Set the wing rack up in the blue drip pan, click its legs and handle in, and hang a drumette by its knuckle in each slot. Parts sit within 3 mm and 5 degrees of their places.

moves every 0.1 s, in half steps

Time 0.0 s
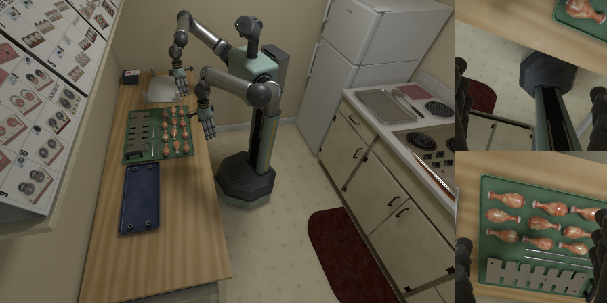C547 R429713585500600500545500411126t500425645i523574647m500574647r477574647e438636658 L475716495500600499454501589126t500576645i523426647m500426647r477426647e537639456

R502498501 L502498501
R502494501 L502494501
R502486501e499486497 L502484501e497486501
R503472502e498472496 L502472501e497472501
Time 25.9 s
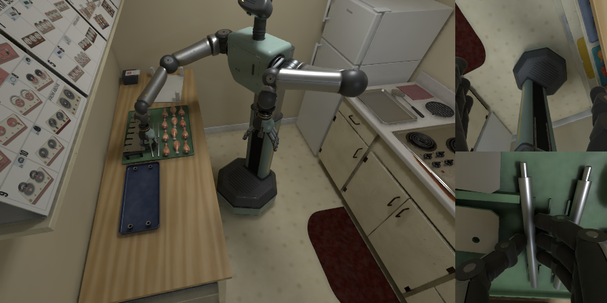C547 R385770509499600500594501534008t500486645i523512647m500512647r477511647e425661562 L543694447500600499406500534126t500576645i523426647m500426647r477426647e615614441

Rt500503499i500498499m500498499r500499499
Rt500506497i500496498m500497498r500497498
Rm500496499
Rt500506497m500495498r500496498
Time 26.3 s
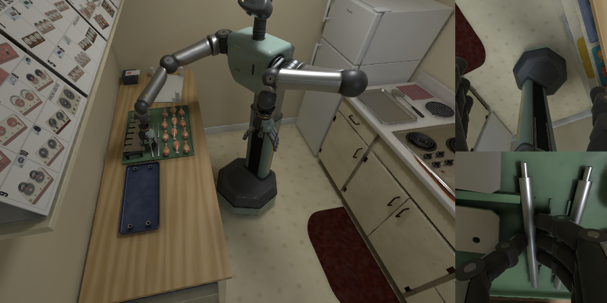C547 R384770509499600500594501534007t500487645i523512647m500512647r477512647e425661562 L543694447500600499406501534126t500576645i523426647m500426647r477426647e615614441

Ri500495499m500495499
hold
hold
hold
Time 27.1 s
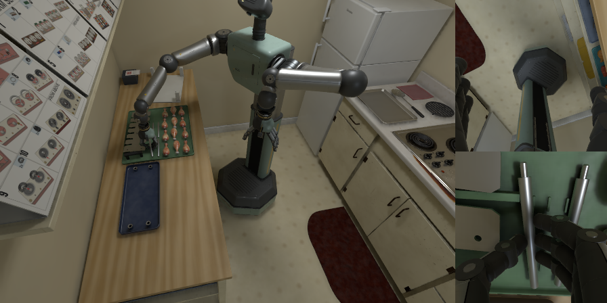C547 R385769509499600500595501531006t500487645i523511647m500511647r477511646e425661562 L543694447500600499406501534126t500576645i523426647m500426647r477426647e615614441

R510494506500518500500
R512498507500520500500
R509502505500516500500
R507506504500508500500
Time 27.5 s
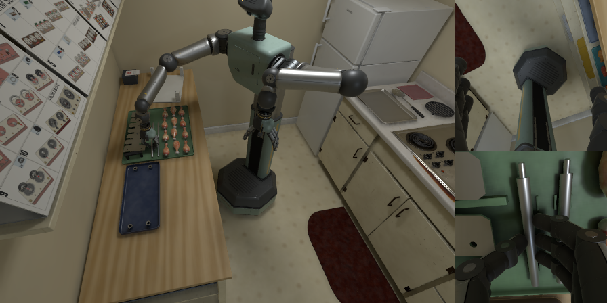C547 R386769510499600500598501519006t500487645i523511647m500511647r477511646e424661564 L543694447500600499406501534126t500576645i523426647m500426647r477426647e615614441

R503502502500504500500
hold
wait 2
Rt500503499i500498499m500498499r500499500
Rt500499500i500499500m500499500r500499500
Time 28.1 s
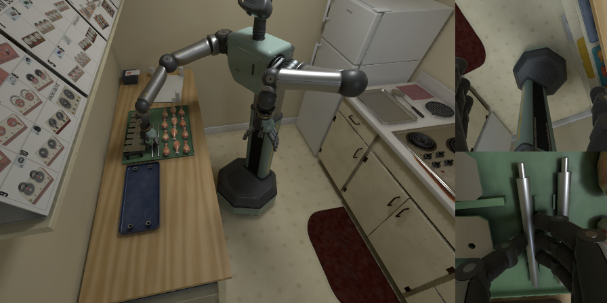C547 R387770509499600500598501518007t500487645i523511647m500511647r477511646e424661564 L543694447500600499406501534126t500576645i523426647m500426647r477426647e615614441

R501500503i500501500m500501500r500501500
hold
Rt500499500i500503500m500502500r500502500
Rt500498500m500503500r500503500
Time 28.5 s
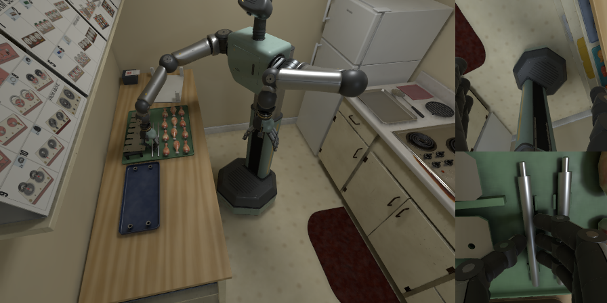C547 R387770509499600500598501518008t500486645i523512647m500512647r477512646e424661564 L543694447500600499406500534126t500576645i523426647m500426647r477426647e615614441

Rt500494500i500507500m500507500r500506500
Rt500495500m500506500
Ri500504500m500504500
hold
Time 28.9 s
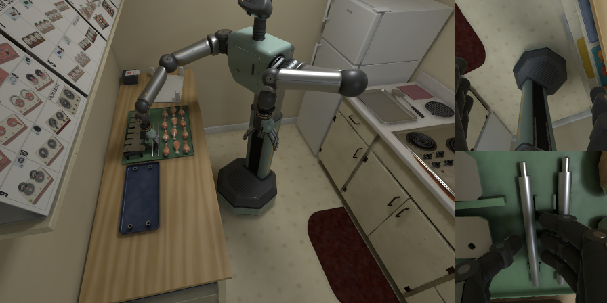C547 R386770509499600500598501518019t500481645i523518647m500518647r477517646e424661564 L543694447500600499406501534126t500576645i523426647m500426647r477426647e615614441

hold
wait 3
R502492504
R502480504
R501462503
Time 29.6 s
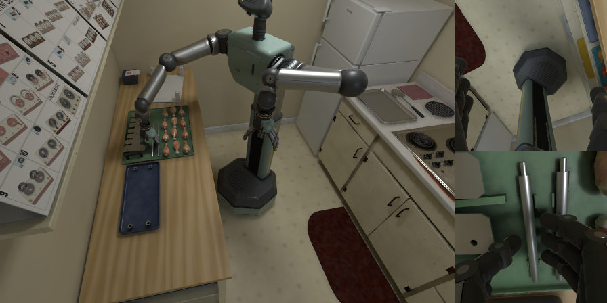C547 R387767509499600500598501519020t500480645i523518647m500518647r477518646e423660565 L543694447500600499406501534126t500576645i523426647m500426647r477426647e615614441

R500446504
R502444504
R502456504
R501472503
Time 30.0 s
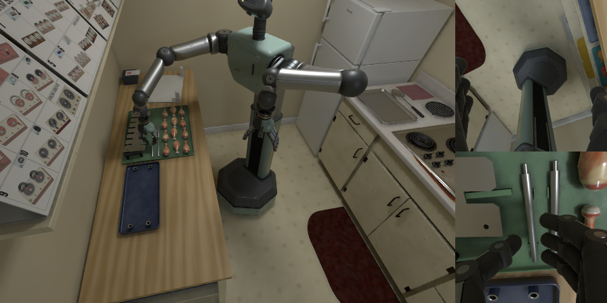C547 R387757510499600500598501518020t500480645i523518647m500518647r477518646e421653568 L543694447500600499406500534126t500576645i523426647m500426647r477426647e615614441

hold
hold
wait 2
R502498504t500497500i500497500m500498500r500498500
hold
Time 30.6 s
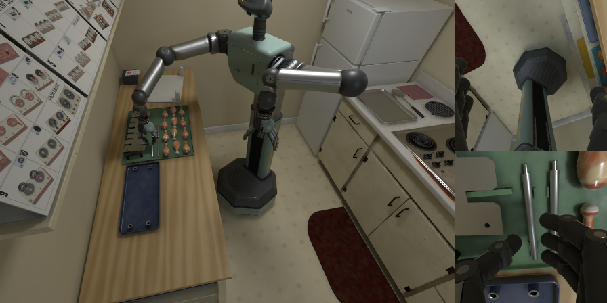C547 R387756510499600500598501518020t500480645i523518647m500518647r477517646e421653568 L543694447500600499406501534126t500576645i523426647m500426647r477426647e615614441

Rt500497500m500498500
Ri500497500m500497500r500498501
hold
Rm500497500r500498500
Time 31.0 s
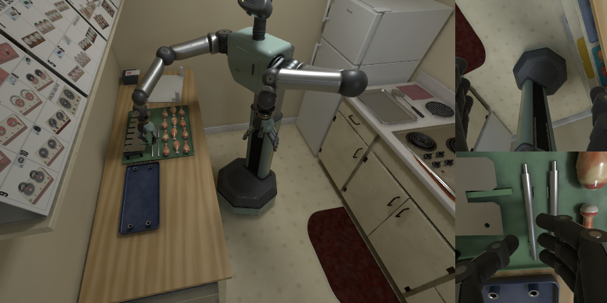C547 R387756510499600500598501518019t500477645i523514647m500514647r477515647e421653568 L543694447500600499406501534126t500576645i523426647m500426647r477426647e615614441

Rr500498500
hold
Rr500499500
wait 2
R502516504499500497500
R504536505500498493500
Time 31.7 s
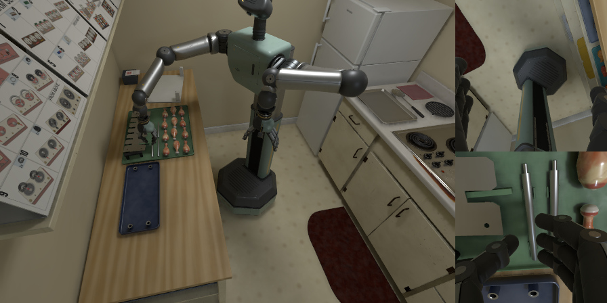C547 R387758510500600500598500518018t500477645i523513647m500513647r477513647e421654568 L543694447500600499406501534126t500576645i523426647m500426647r477426647e615614441

R504554505502498492500
R502560504501500494500
R503548502500500496500
R501526503
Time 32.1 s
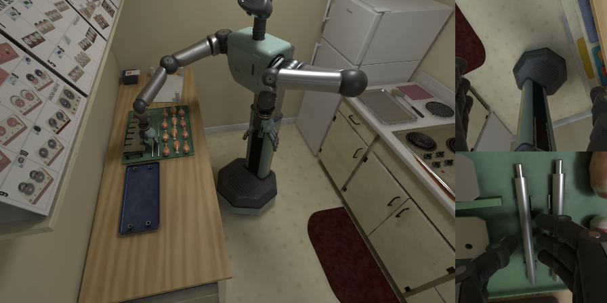C547 R387769510505600501598495519018t500477645i523513647m500513647r477513647e426663561 L543694447500600499406501534126t500576645i523426647m500426647r477426647e615614441

R501508503
hold
hold
hold
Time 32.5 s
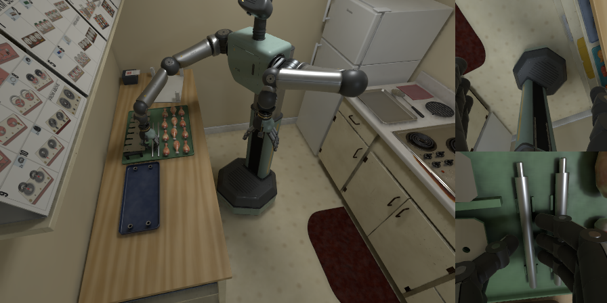C547 R387770509505600501598495519018t500477645i523513647m500513647r477513647e426664561 L543694447500600499406500534126t500576645i523426647m500426647r477426647e615614441

Ri500491497m500491497r500491497
Ri500487495m500487495r500487495
Rt500499501i500488495r500488495
Ri500490495m500490495r500490495
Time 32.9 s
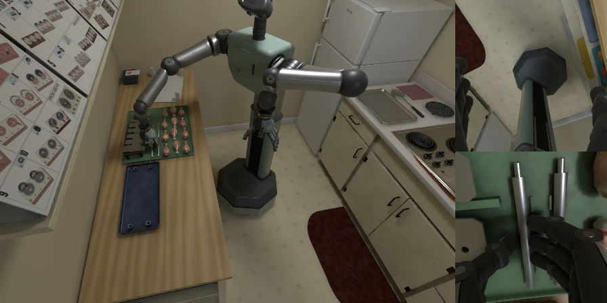C547 R388770510505600501598495519010t500476645i523504643m500504643r477504643e426663561 L544694447500600499406500534126t500576645i523426647m500426647r477426647e615614441

Rt500501501i500489494m500489494r500489494
Rt500502500i500488493m500488493r500489493
Ri500489493m500490493r500490493
Rt500504498i500492494
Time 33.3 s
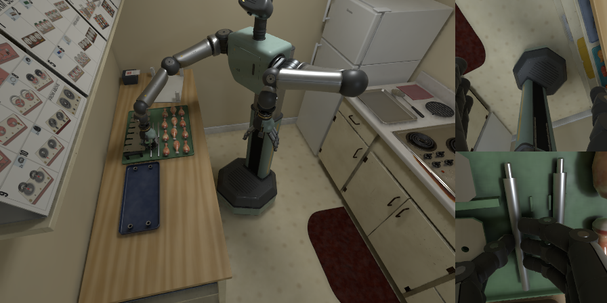C547 R388770510505600501598495519005t500474646i523496639m500496639r477496639e426663561 L544694447500600499406500534126t500576645i523426647m500426647r477426647e615614441

Rt500508497i500495496m500495496r500495497
hold
hold
hold
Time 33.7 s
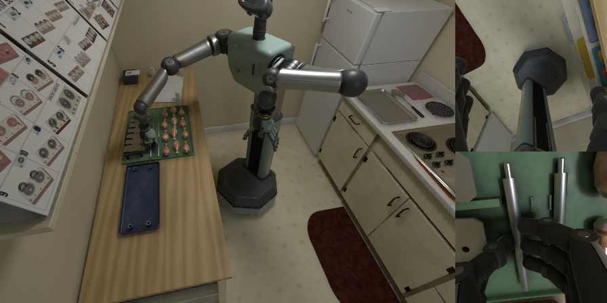C547 R387770510505600501598495519005t500474645i523496638m500496638r477496638e426663561 L543694447500600499406500534126t500576645i523426647m500426647r477426647e615614441

R499504506501500494500t500504499i500513508m500513508r500513508
R496506507503500490500t500508497i500512507m500512507r500512507
R498508508503500490500t500509497i500508505m500508505r500508505
R503506506502500492500t500505499i500504502m500504502r500504502
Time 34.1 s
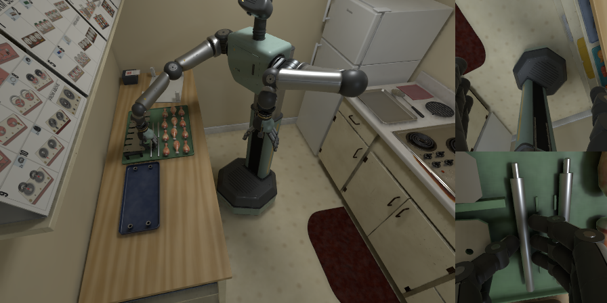C547 R386770509510599502598490520010t500479643i523506645m500506645r477506645e431667555 L543694447500600499406500534126t500576645i523426647m500426647r477426647e615614441

Rt500504500i500501501m500501501r500501501
Rt500504499m500499500r500499500
R511504509t500505499i500499500
Rt500506499i500498500
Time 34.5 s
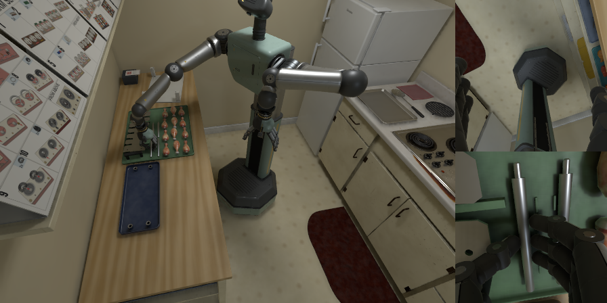C547 R386770509511599502597489520010t500480643i523507646m500507645r477507645e432668553 L543694447500600499406501534126t500576645i523426647m500426647r477426647e615614441

Ri500498499
Rm500498499r500498499
Ri500498499
hold
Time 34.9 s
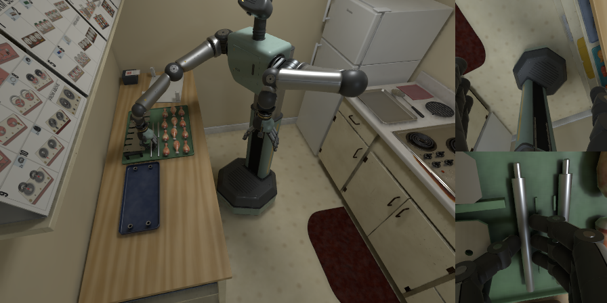C547 R386770509510599502597489520009t500480643i523507645m500507645r477506645e432668553 L543694447500600499406500534126t500576645i523426647m500426647r477426647e615614441

Rt500506498m500497499
R509500508t500507498i500497499r500497499
R510494506
R506478506
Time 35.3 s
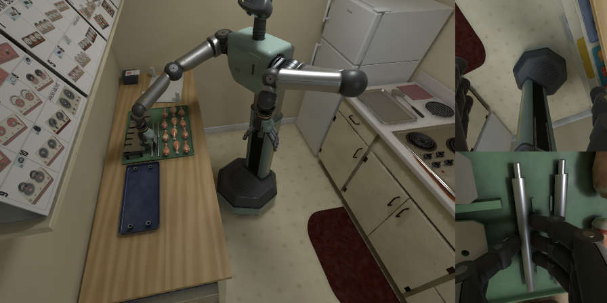C547 R387770509511599503597488520008t500481643i523507645m500506645r477506645e432667554 L543694447500600499406501534126t500576645i523426647m500426647r477426647e615614441

R502458504
R502442504t500507498i500496499m500496499r500496499
R503436506
R501446505
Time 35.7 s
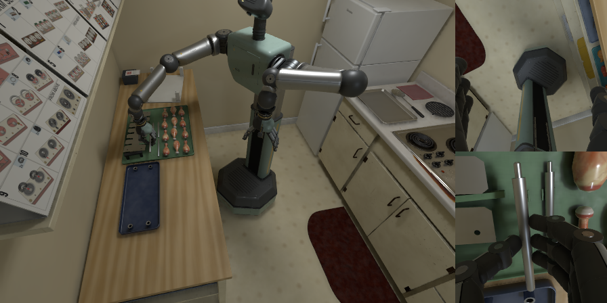C547 R387758510511599502597489519008t500481643i523506646m500506646r477506646e426658559 L543694447500600499406500534126t500576645i523426647m500426647r477426647e615614441

R502466504
R503484502
R502494504
hold
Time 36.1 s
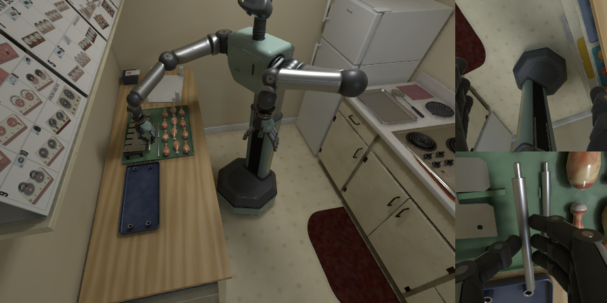C547 R387755510512599503597488519008t500481644i523506646m500506646r477506646e425656560 L543694447500600499406500534126t500576645i523426647m500426647r477426647e615614441

hold
hold
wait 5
R504498505e501490498
Re499484497
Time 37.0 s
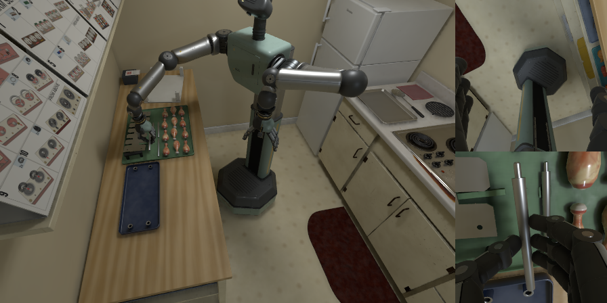C547 R387755510512599503597488519008t500481644i523506646m500506646r477506646e425654560 L543694447500600499406501534126t500576645i523426647m500426647r477426647e615614441

R503498506e499484495
R502496504e501480494
R502482504498500499500e497472498
R501464503497504498500
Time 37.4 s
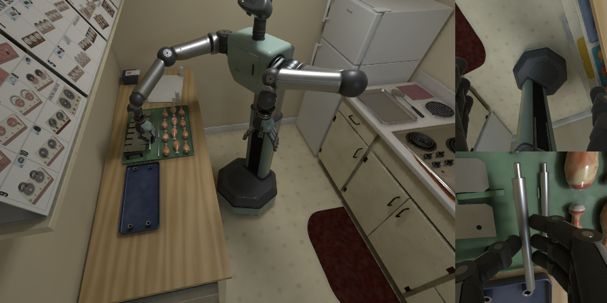C547 R387754510512599502597488519008t500481644i523506646m500506646r477506646e424649561 L543694447500600499406501534126t500576645i523426647m500426647r477426647e615614441

R492450498487520490500
R487450490479536481500
R481466489474546473500
R481482489471550470500
